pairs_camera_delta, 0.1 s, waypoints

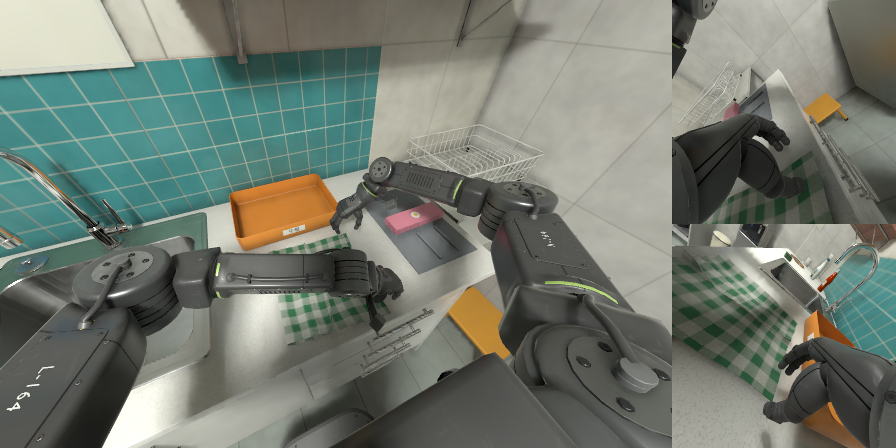R 34 13 687, -4 72 70, -97 15 -20, 45, tips 12 11 104, 20 68 105, 5 68 105, -8 34 56, -18 32 50. L 110 177 521, 1 71 71, -85 38 -37, 45, tips 13 -11 104, 20 -68 105, 5 -68 105, -8 -34 55, -18 -33 50. Base. Camera 538, 0 -71 -70

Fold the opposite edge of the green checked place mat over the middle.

R: position x=-2 y=+2 z=+0 rotation rx=+0.0 ry=+0.1 rz=-0.1 grip=-1 thumb thumb_x=+0 thumb_y=+0 thumb_z=+0 index index_x=+0 index_y=+0 index_z=+0 middle middle_x=+0 middle_y=+0 middle_z=+0 little little_x=+0 little_y=+0 little_z=+0 | L: position x=-1 y=+0 z=-1 grip=-1 thumb thumb_x=+0 thumb_y=+0 thumb_z=+0 index index_x=+0 index_y=+0 index_z=+0 middle middle_x=+0 middle_y=+0 middle_z=+0 ring ring_x=+0 ring_y=+0 ring_z=+0 little little_x=+0 little_y=+0 little_z=+0 | base forward=+0 left=+0 turn_left=+0.0
